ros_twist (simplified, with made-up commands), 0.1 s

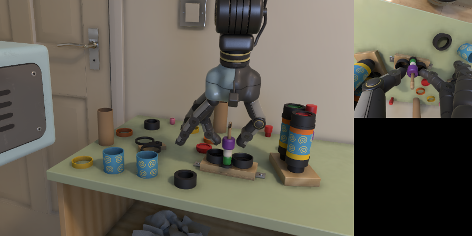R 683 -113 877, 20 5 -98, -27 96 0, 33, tips 0 -30 176, 30 106 171, 0 26 178, -30 105 171. Camera -14 -318 1144, 86 42 -30, 44 -90 3

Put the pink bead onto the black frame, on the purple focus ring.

twist: {linear: {x: 0.000, y: 0.000, z: 0.005}, angular: {x: 0.00, y: 0.00, z: 0.00}}
gripper: {position: 0.036}
thumb: {thumb_x: 0.000, thumb_y: 0.000, thumb_z: 0.000}
index: {index_x: 0.000, index_y: 0.039, index_z: -0.030}
middle: {middle_x: 0.000, middle_y: 0.000, middle_z: 0.000}
ring: {ring_x: 0.000, ring_y: 0.043, ring_z: -0.030}
